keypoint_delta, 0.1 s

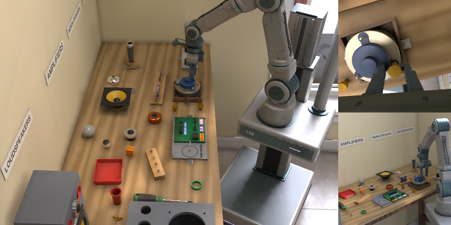R 108 1068 1543, 0 100 1, 24 -1 97, 33. Base. Camera 1153, 0 64 76, 100 0 0

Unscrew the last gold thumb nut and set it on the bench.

R500500500508500532492500468 B500500500
